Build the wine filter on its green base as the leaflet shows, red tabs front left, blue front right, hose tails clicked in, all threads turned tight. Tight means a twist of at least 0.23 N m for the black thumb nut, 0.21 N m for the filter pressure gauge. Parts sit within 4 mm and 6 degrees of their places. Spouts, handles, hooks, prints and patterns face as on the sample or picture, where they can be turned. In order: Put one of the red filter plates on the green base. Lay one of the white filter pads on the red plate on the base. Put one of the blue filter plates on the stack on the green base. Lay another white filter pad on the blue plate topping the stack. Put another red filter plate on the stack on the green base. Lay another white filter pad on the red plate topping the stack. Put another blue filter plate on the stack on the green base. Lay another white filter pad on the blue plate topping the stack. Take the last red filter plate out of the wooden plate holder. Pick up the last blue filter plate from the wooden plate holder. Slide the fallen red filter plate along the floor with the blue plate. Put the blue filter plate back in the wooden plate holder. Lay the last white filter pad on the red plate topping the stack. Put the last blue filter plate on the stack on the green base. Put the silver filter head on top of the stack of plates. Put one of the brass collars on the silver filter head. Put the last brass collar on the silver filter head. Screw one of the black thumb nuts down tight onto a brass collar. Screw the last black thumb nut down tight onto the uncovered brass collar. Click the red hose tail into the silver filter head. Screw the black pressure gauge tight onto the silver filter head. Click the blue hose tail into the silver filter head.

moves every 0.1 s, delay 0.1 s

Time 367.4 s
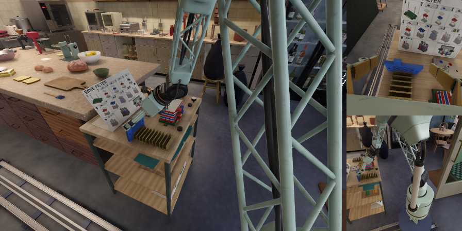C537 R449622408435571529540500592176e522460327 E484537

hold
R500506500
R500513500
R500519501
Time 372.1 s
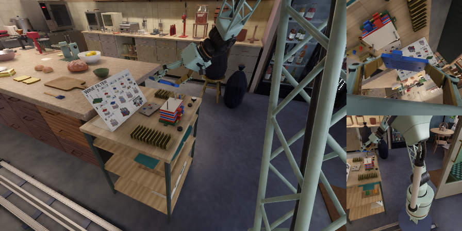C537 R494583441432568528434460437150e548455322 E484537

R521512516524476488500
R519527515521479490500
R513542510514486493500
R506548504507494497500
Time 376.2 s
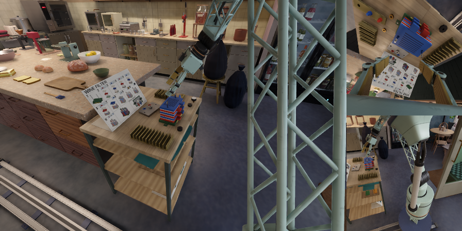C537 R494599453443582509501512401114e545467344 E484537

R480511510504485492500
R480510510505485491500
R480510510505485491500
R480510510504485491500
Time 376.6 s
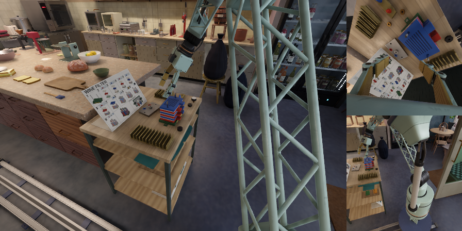C537 R486603458454589501527515405114e537473352 E484537

R480512511504485490500
R479511510505485490500
R479511510505485490500
R480511510504485490500
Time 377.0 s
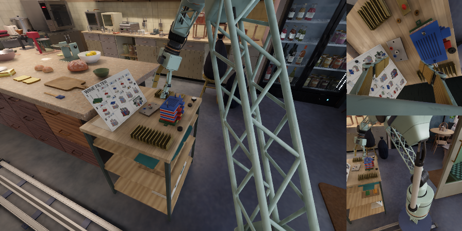C537 R477608462467595497551514415114e527480358 E484537

R480512511504485489500
R479512510505486489500
R478514510505486489500
R479520511505486489500
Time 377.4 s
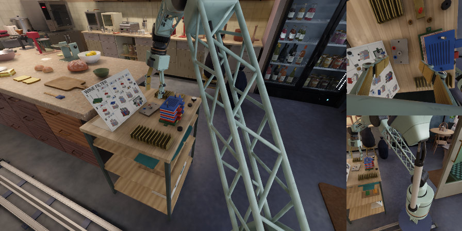C537 R468613467484599496571508430114e515487364 E484537

R480528511505487489500
R485539508504490491500
R490546505503494494500
R496540503502497498500
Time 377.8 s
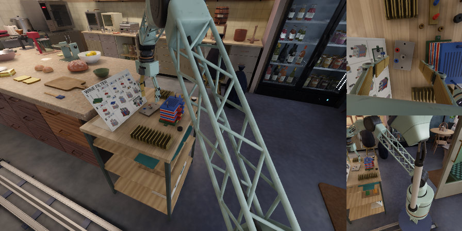C537 R461627471499600499583500444114e502497369 E484537

R499528500
R501513499
hold
hold
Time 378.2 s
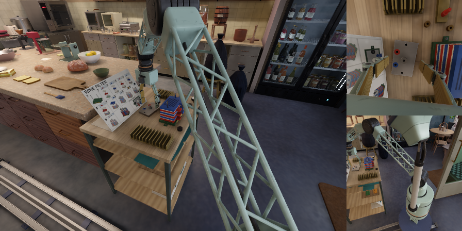C537 R460637471500600500584500445114e499502372 E484537

hold
R500511500
R500520501
R500525502500501500500
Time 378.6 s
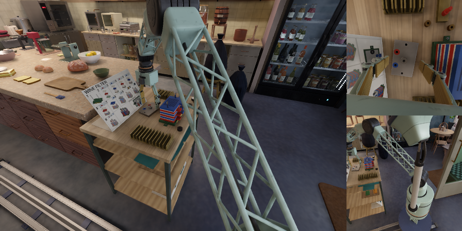C537 R460640471500600500584500445114e499502373 E484537

R500520501
R500511500
R500504500
hold
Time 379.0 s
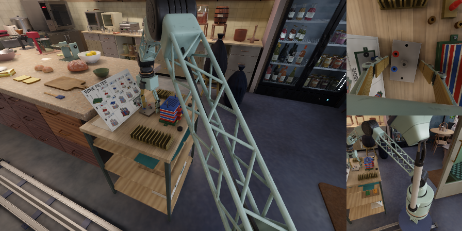C537 R460647472500600500583500444114e498506375 E484537

R500500500500500500471
hold
hold
hold
hold
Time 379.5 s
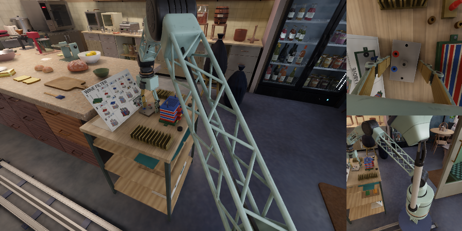C537 R460647472500600500583500444098e498506375 E484537

hold
hold
hold
hold
hold
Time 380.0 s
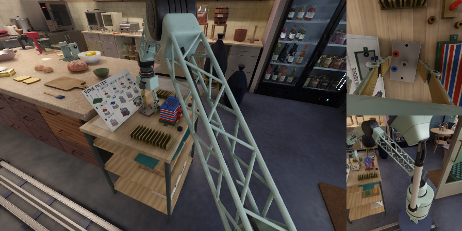C537 R460647472500600500583500444093e498506375 E484537

hold
R500493501
R500485501
R500475500
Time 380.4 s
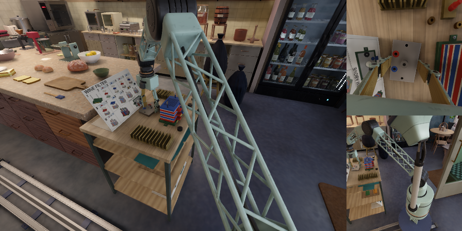C537 R460645472500600500583500444093e499505375 E484537

R500468500
R500460499
R501454499500501500500
R504448498500508500500
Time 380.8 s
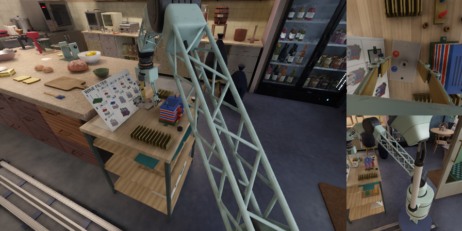C537 R460631471500600500583500444093e500500371 E484537

R508445496499517500500
R512453493499528500500
R516466491499536500500
R518480490499539499500
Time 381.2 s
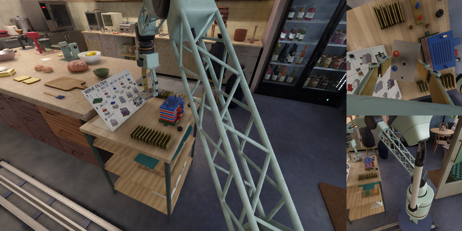C537 R464610469500600501561501421093e504491364 E484537

R519489490499540499500
R519494490499540499500
R519495490499540500500
R518495490499540500500
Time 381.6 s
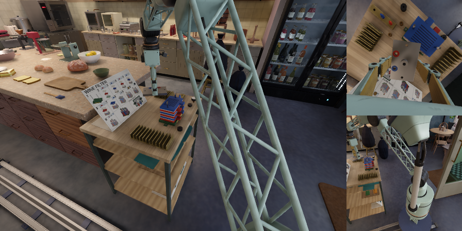C537 R472606465500600500504500400093e509485359 E484537

R518495489499540499500
R519496490499540499500
R519495490500540499500
R518495490500540500500
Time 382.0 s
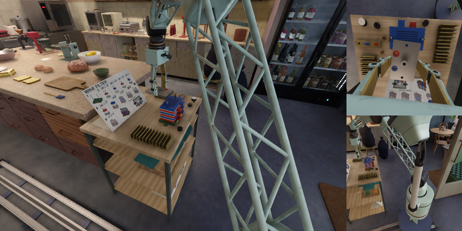C537 R481604460500600500445500416093e514480356 E484537

R517495489500539500500
R518494490499539499500
R519495490499540499500
R519496491499540499500
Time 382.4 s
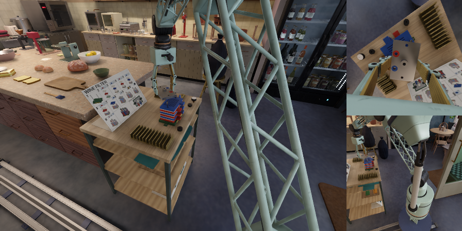C537 R488603456500600500407500463093e518475351 E484537

R518495489500540500500
R517495490500538500500
R516496491500534500500
R511501494500524500500
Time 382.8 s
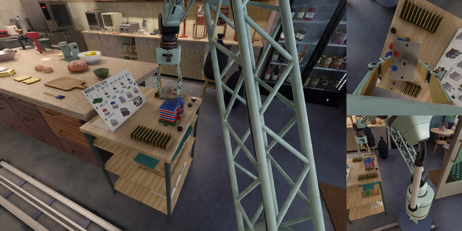C537 R496601452500600501402499521093e523471346 E484537

R506507496499514499500
R503506499499507499500
hold
hold
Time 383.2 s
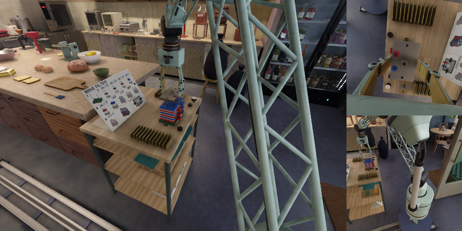C537 R499604450500600500408500540093e524470346 E484537

hold
R500503501
R500507502501500500500
R500509501
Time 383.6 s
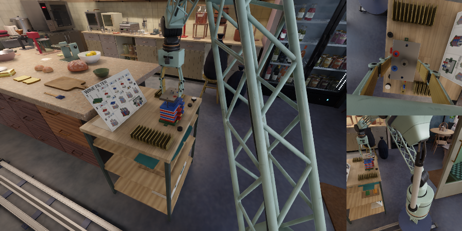C537 R499605451500600500408500540093e524471346 E484537

R500508500
R500508500
R499509500
R500508500
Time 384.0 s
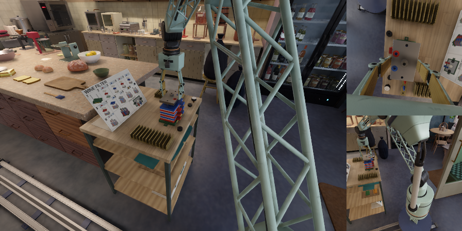C537 R499609451500600501408500540093e524472347 E484537

R500508500
hold
R500501500
hold
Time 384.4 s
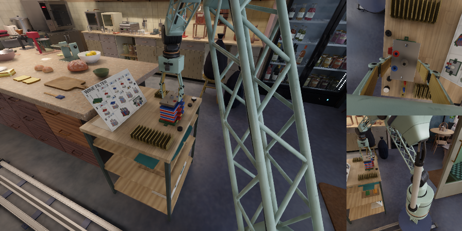C537 R499612451500600501408500540093e523473349 E484537

hold
R500503499
R500508500
R500511500
R500509500
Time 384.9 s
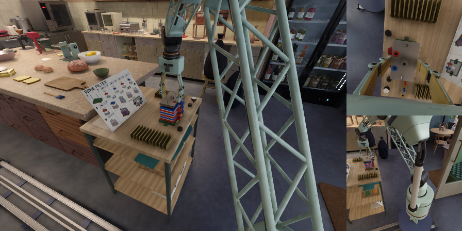C537 R499614451500600501408500540093e523473349 E484537

R500504500
hold
R500501500
hold
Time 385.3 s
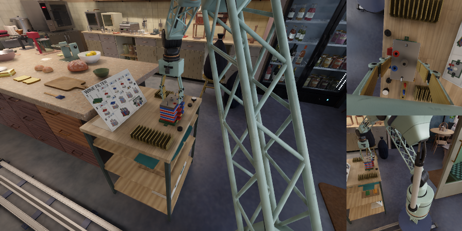C537 R499617451500600500408500540093e523474351 E484537

R500502500501500500513
hold
hold
hold
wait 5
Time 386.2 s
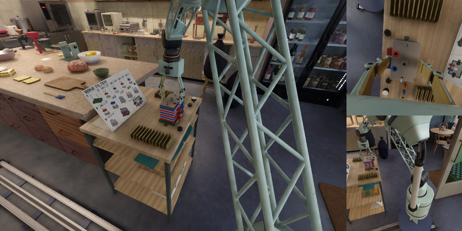C537 R499617451500600500408500540106e523474351 E484537

hold
R500491501
R502482504
R508478515
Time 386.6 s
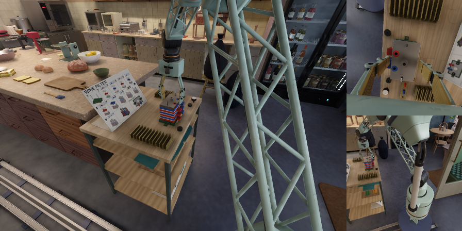C537 R499616451500600501408500540107e523474350 E484537

R514483528499500500500
R519494538
R522503543499500500460
R522512544500500500460
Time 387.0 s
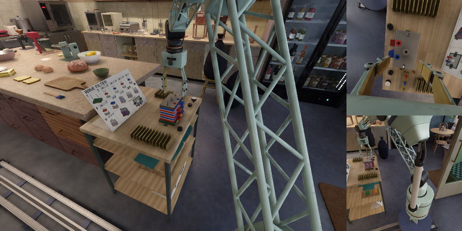C537 R504608461500600500408500540106e526477355 E484537

R521519541501500500460
R516531531502500499460
R511542521502500499460
R505547511
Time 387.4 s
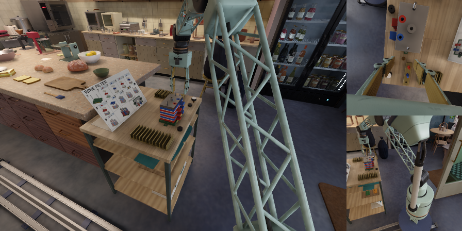C537 R512616478500600499408500540066e529490370 E484537

R502546504
R500536499
R500525499
R500512499
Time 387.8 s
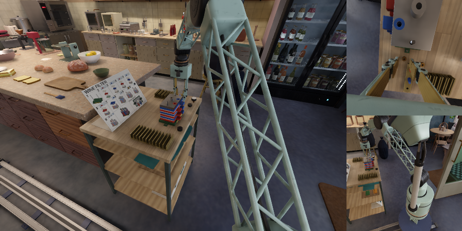C537 R514634481500600499408500540041e529497376 E484537

hold
R500500500
hold
R500502500
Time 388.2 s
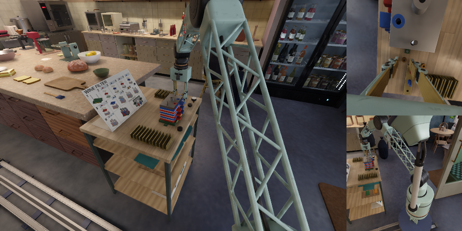C537 R514637481500600500408500540041e528498377 E484537

R500509500
R500518501
R501522501
R501519500
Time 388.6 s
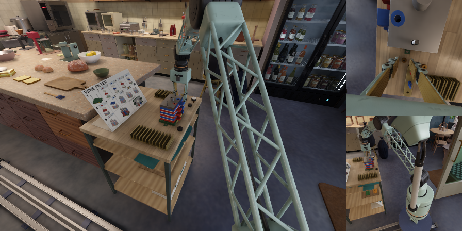C537 R514641481500600500408500540041e528500378 E484537

R500510500
hold
hold
R500500500500500500475
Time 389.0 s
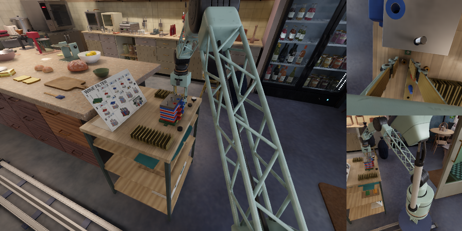C537 R514647481500600500408500540041e528502380 E484537

hold
hold
hold
hold
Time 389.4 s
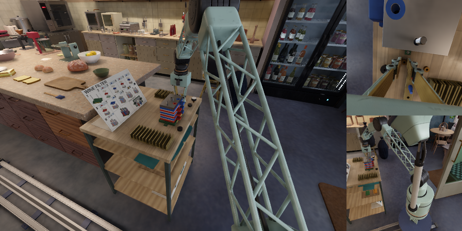C537 R514647481500600500408500540019e528502380 E484537

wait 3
R500493500
R500485500
R500477500
R500473500
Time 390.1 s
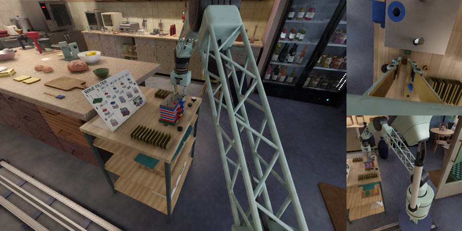C537 R514644481500600500408500540019e528500379 E484537

R499465498
R498459497
R497454494
R494451490
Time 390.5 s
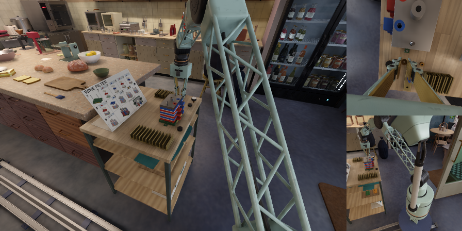C537 R513629480500600501408500540019e529494374 E484537

R491451483
R488454478
R485461473
R484470471
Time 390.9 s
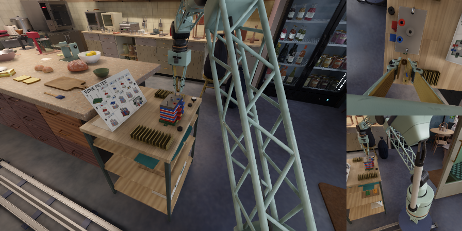C537 R510608474500600502408500540019e528483363 E484537

R489492479
R495511491
R499516499
hold
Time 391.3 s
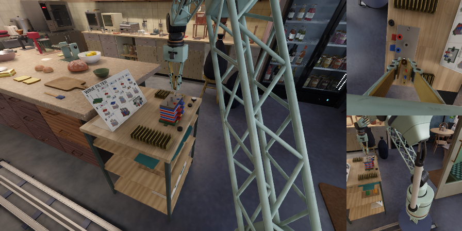C537 R505603465501600501408500540019e526477355 E484537

hold
hold
hold
R500504500
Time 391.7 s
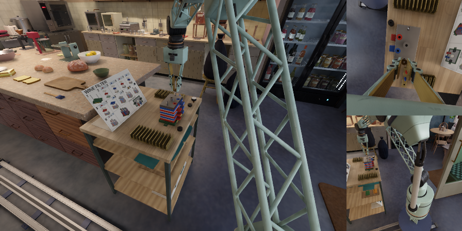C537 R505604465500600500408500540019e526478356 E484537

R501509500500500501500
R501511500
R500509500
R500510500
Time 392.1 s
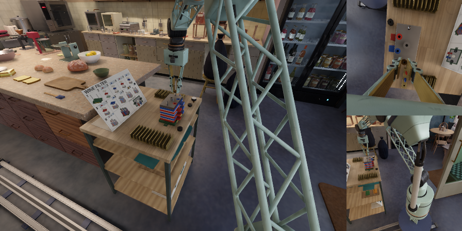C537 R505607465499600500408499540019e526479357 E484537

R500512500
R500512500
R500510499
hold
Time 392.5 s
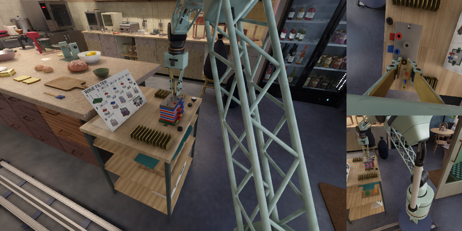C537 R505612465499600500408499540019e526480359 E484537

R500502500
hold
hold
R500500500500500500514
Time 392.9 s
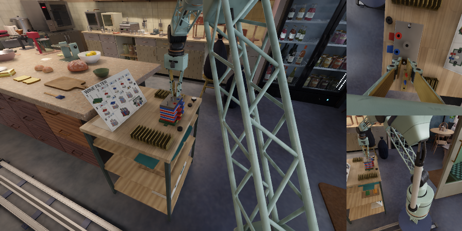C537 R505614465499600500408499540018e526480359 E484537

hold
hold
hold
hold
